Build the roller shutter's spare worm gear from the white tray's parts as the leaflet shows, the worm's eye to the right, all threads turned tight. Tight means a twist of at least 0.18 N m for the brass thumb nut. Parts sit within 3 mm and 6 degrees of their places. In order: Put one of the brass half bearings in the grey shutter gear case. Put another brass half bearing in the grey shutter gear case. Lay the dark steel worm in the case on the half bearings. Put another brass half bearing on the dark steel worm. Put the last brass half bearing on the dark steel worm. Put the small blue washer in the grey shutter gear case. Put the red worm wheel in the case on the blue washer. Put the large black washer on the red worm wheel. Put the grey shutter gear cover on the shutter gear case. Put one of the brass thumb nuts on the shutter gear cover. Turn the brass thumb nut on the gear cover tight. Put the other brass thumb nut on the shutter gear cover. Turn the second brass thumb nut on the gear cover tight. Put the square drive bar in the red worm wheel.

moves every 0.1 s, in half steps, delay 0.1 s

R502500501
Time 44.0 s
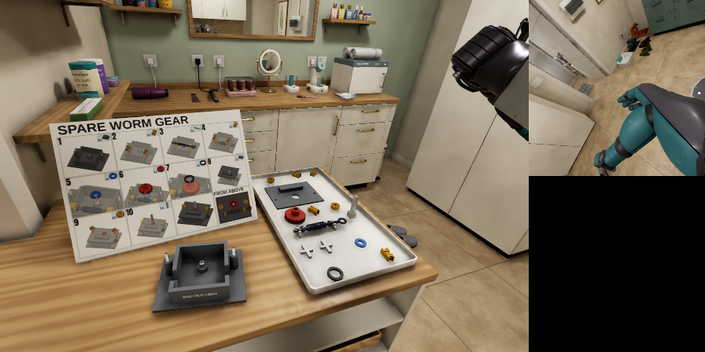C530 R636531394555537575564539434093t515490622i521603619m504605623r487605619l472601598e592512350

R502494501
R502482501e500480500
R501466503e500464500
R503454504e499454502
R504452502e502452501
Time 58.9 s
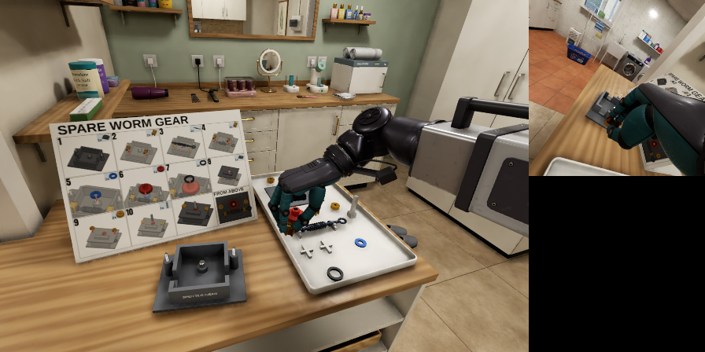C530 R507578345477596483404475486010t515534622i524559622m506560623r492528565l483531557e558535340

R404530481492502511500
R421538483494502508500
R443542488496502507500
R469538495
R488530501
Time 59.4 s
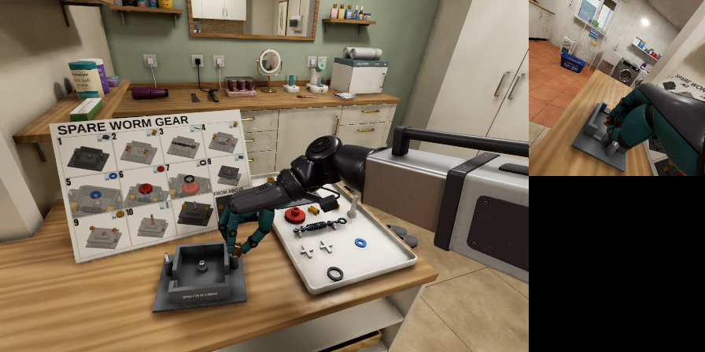C530 R485587340470593478406467488010t515534622i524559622m506560623r492528565l483531557e540545338

R498516499
R500504500499500502500
hold
hold
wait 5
R497510501500502500500
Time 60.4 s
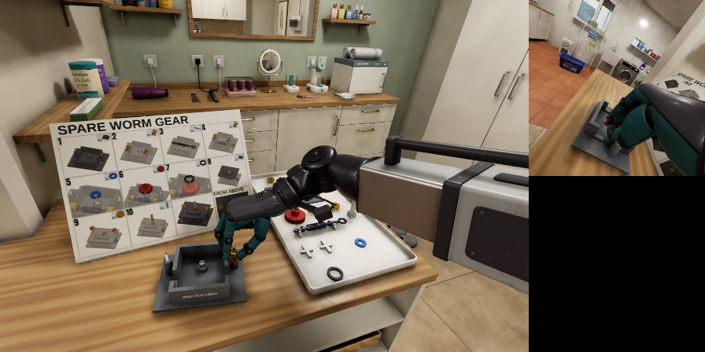C530 R484590340469592477407466488010t515534622i524559622m506560623r492528565l483531557e539549338

R494520499500506500500
R495524497
R500520500502504501500
R502510501
hold
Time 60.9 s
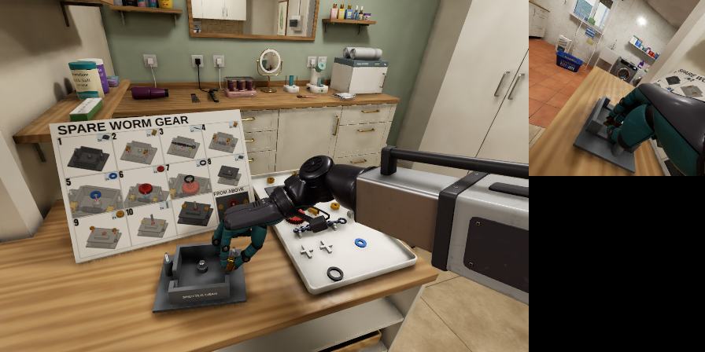C530 R483595340468593479406466491010t515534622i524559622m506560623r492528565l483531557e539553336

hold
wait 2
Rt500511496r500501498
hold
hold
R501504503
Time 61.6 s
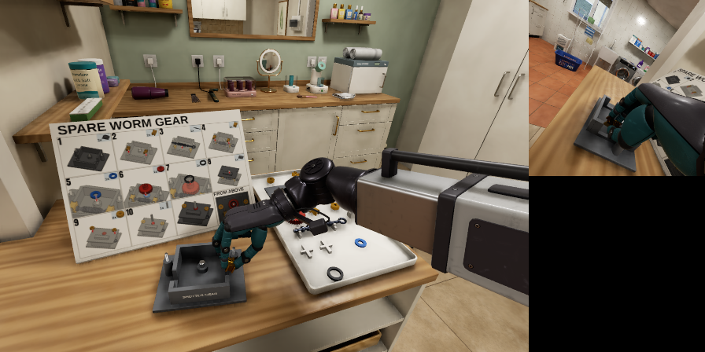C530 R483595340468593479406466492010t514534622i524559622m506560623r492529565l483531557e539553336

R499508502
R499508502
R500506500
R501502503502502501500
R501500503506502501500
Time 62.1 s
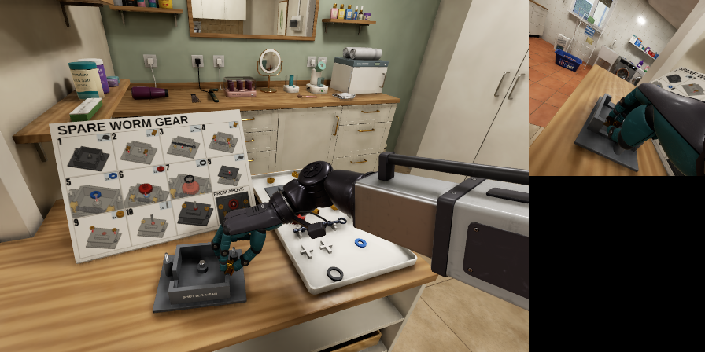C530 R482597340468593480406466492010t514534622i524559622m506560623r492529564l483531557e538555336

R502500501515500501500
R501502498521500502500
R499502497519500503500
R496502498512500502500
R494500499508502493500
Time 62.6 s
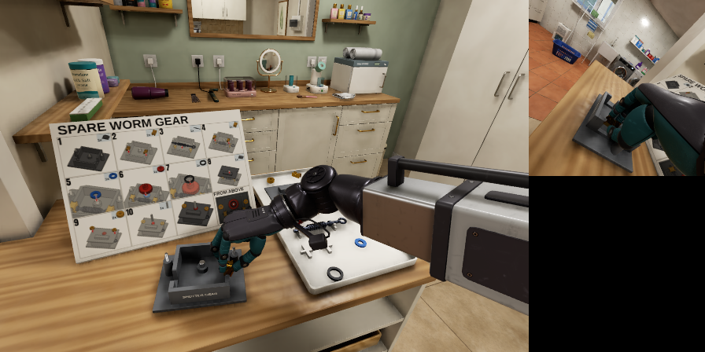C530 R482597339466594493407466488010t515534622i524559622m506560622r492529564l483531557e539554331

R491498500506504485500
R491498500502506479500
R491498500501506476500
R495498502502494479500
R497500501501482485500
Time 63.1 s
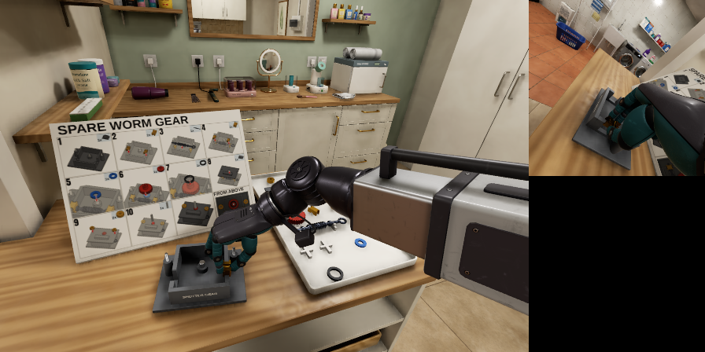C530 R481598339482598498402482489011t514533622i524558622m506559622r492529564l483531557e533549328

R499500502502490488500
R499500502502504488500
R500504500501506489500
R502508501501502494500
hold
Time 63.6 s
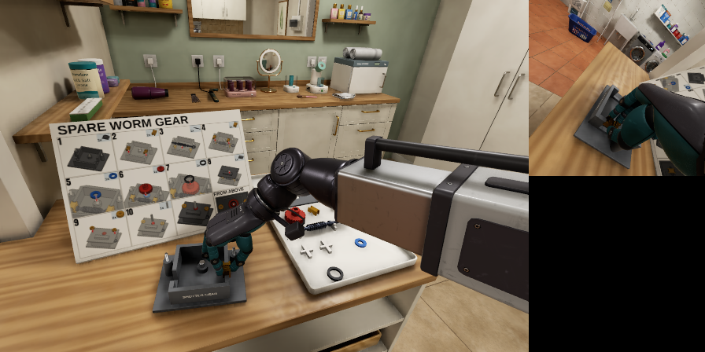C530 R480599339494600499401494486011t514533622i524559622m506559622r492529564l483531557e527546329

hold
hold
R501512503
R502524501498500499500t501509497i499497499m500497499
R502524501t500503499i500499500m500499500r500500499l501500500
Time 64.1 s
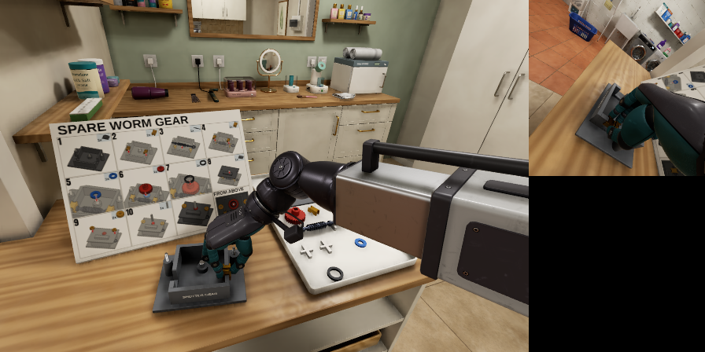C530 R480601339494600499401494486011t515533622i524559622m506559622r492529564l483531557e527547329

R501516503t500499500i500501500m500501500r500500499l500500499
Rr499500500l500500501
R504502502t500499500i500501500m500501500r499500500l500500501
Rt500499500i500503500m500501500r500500501l500500501
Rt500497500i500503500m500503500r501500500
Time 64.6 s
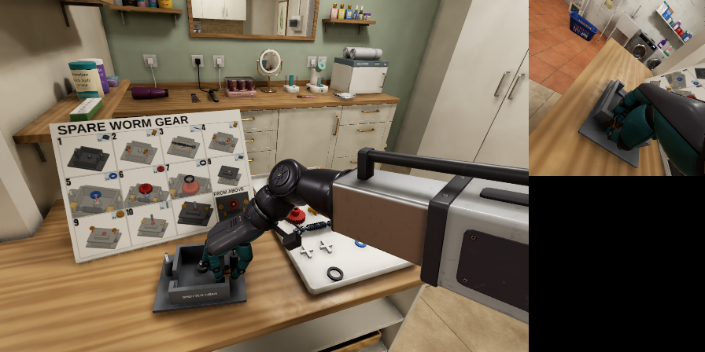C530 R481604339495600498401495486014t515532622i524561623m506561623r492529565l483531557e527550329

hold
Rm500503500r500500503l500500503
R502498501i500502500m500502500r499501505l500500505
R502490501m500502500r499501506l500500508
R501480503l500500507
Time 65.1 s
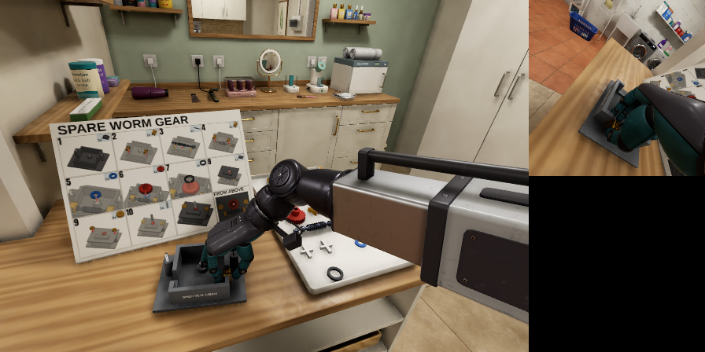C530 R481604339495600498401495486020t514529622i524564623m506565623r492529569l482531560e527550329

R501470503i500501500r500501503l500501507
R501462503r500501503l500501506
R502448501i500501500r500501503l500502505
R502434501r499501503l500501502
R502430501r499500502l500501502
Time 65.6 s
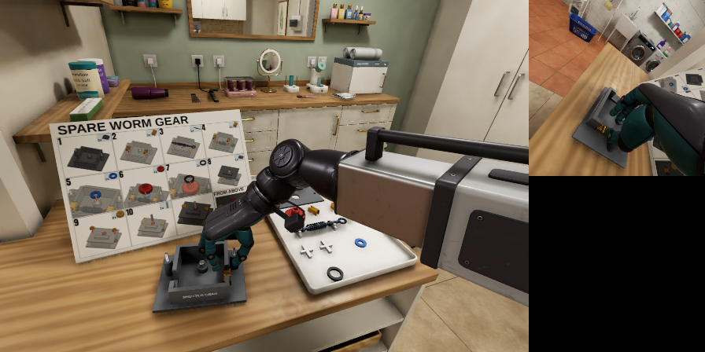C530 R480593339495600498401495486022t514529622i524566623m506566623r492531576l482532569e527543329

R501438503r500500502
R503454504r500500501
R503470504
R502486501
R502496501
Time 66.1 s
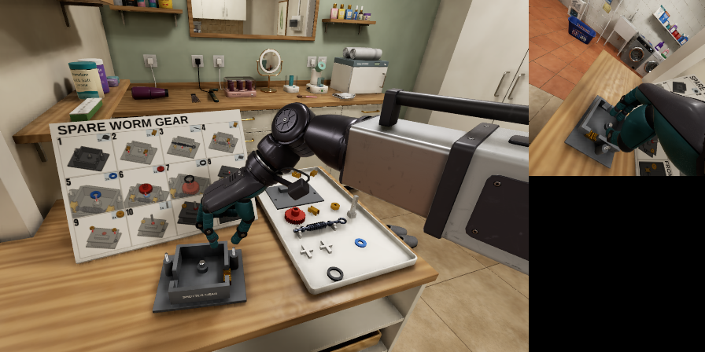C530 R481580339495600498401495486022t514529622i524566623m506566623r491531578l481532570e527531329

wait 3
B501500500
B509497500
B522491500
B536486500
B543484500
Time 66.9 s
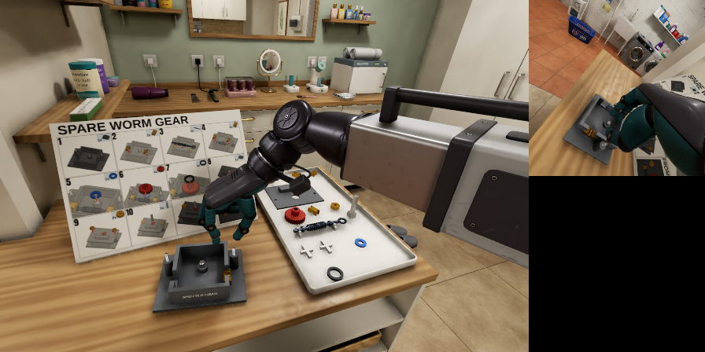C530 R482580343495600499401495486022t514529622i524566623m506566623r491532578l481532570e529531334

B544484500
B537486500
B525490500
hold
hold
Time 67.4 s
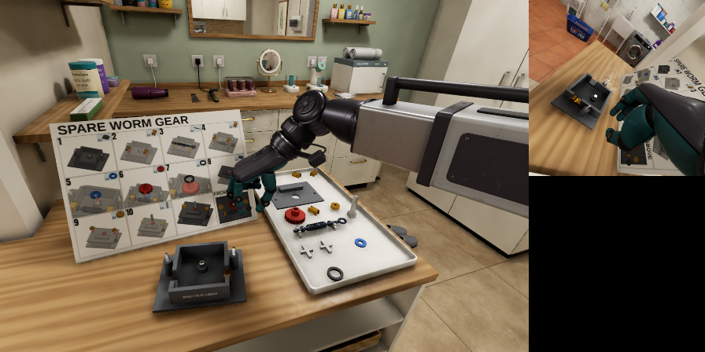C530 R491580363495600498401494486022t514529622i524566623m506566623r491532578l481532570e538531353

hold
hold
hold
hold
hold
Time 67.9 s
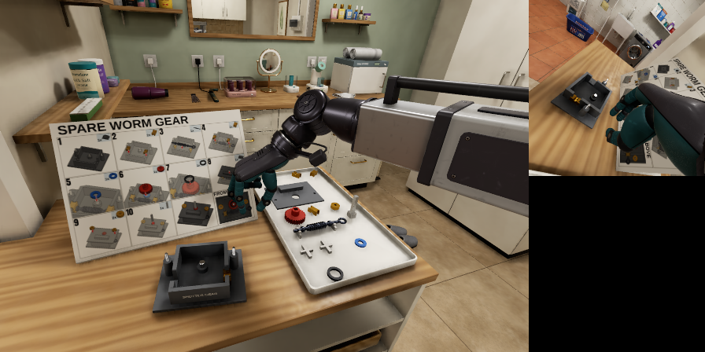C530 R491580363495600498401495486022t514529622i524566623m506566623r491532578l481532570e538531353

R508498515502506501500t501501500i500502500
R514498530503514504500i500500501
R520498540505520507500
R525498547509526509500
R526498550511530510500
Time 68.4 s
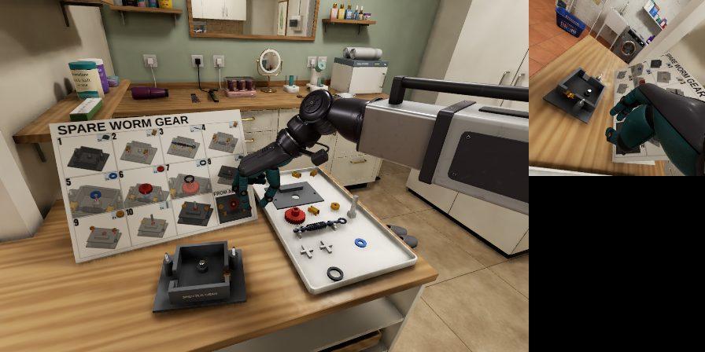C530 R493580367493600500401493492022t515530622i524567623m506566623r491532578l481532570e541531354

R524498549510532512500
R523498546510534515500
R522498543510534515500i500501500
R521500541510534515500
R521500541509534514500
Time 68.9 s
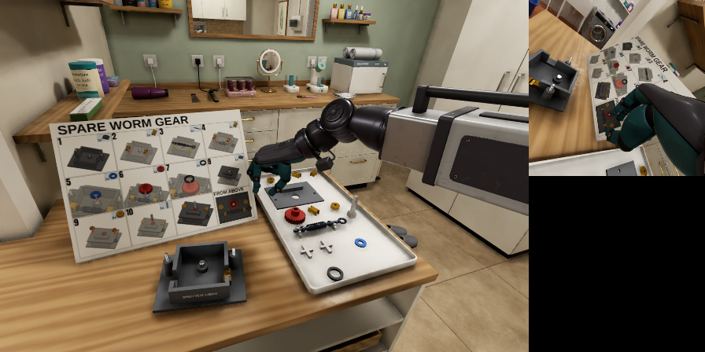C530 R499579381483598513405480523021t515530622i524566623m506566623r491532578l481532570e550534352

R521500541509534514500
R520498540506536514500
R518500539503536515500
R518500539504534514500
R518500539502534513500
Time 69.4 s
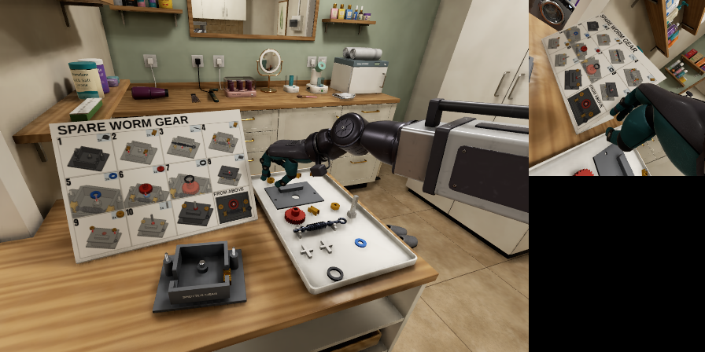C530 R503579392476594525420466550021t515530622i524567623m506566623r491532578l481532570e555538349

R516500538500536513500
R516500538498536512500
R516500538496536512500
R518500539494536511500
R518500539494536511500
